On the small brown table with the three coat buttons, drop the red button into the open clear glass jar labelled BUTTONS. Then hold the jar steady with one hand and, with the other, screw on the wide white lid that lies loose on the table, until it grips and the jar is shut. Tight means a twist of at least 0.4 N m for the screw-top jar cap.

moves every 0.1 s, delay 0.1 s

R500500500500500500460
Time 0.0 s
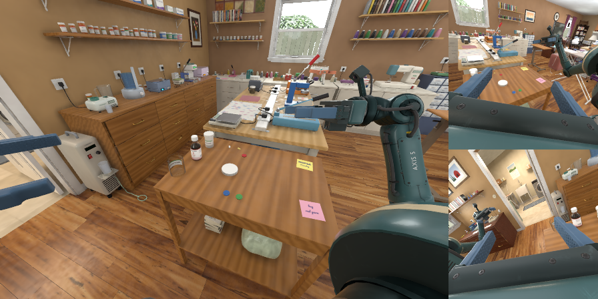C533 R541533343402507517518527594110e605589290 L435536299580507559558512419110e391594223

R499503503500501499460
R499508509500502498460
R497516518499505496460
R496526528498508494460
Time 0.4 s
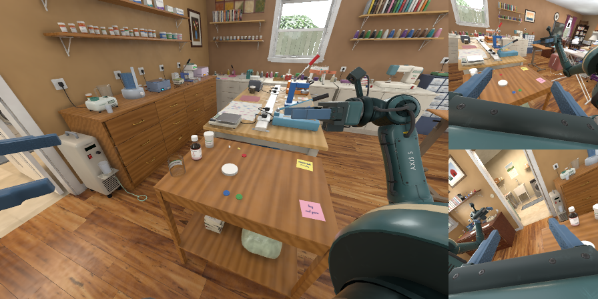C533 R541535346402509519521527594087e605589290 L435536299580507559558512419110e391594223

R494536538498511491464
R493544547497514488500
R492549553497516487500
R493551555497517487500
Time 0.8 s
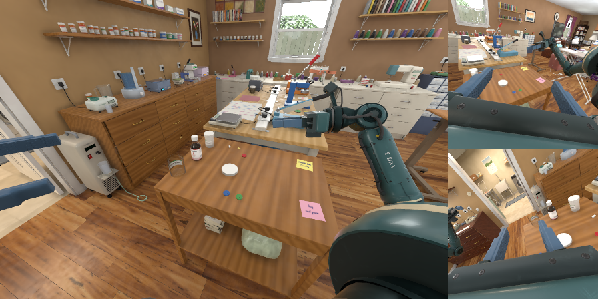C533 R538551362409523534540526588051e607588290 L435536299580507559558512419110e391594223

R494551555497518487500
R494551555497518487500e495492517
R494551555498518487500e487497522
R494553555498518487500e480502525
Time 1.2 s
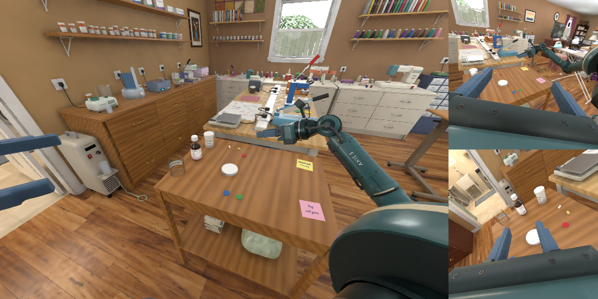C533 R534573385425540553564520575046e607583295 L435536299580507559558512419110e391594223

R495552552497517488500e473507525
R495552551497517488500e465510526
R494553549498517488500e460512525
R494553547498515489500e457512523
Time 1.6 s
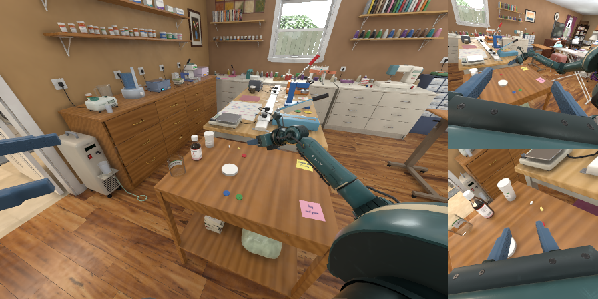C533 R531594407448554566582509557046e596586305 L435536299580507559558512419110e391594223

R494548540499512492500
R493542534499509494500
R494532523
R496521515500502499500
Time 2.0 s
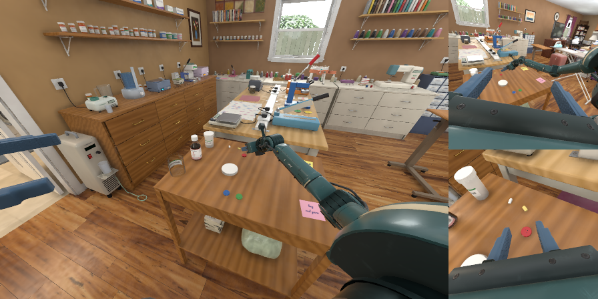C534 R528613423464560572590501544046e579589314 L435536299580507559558512419110e391594223

R498511508
R499505503500501500500
hold
hold
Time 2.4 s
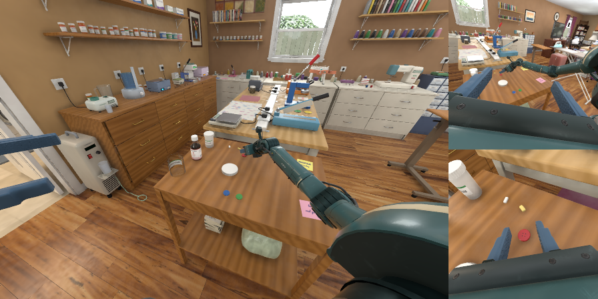C533 R528617425465560572590500543046e574589316 L435536299580507559558512419110e391594223

hold
R498502501
R497506502
R496511502
R497515502
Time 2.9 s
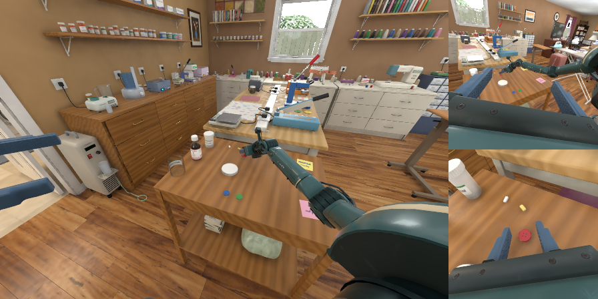C533 R526620426465560572590500543046e572589316 L435536299580507559558512419110e391594223

R498513502
R499510501
hold
hold
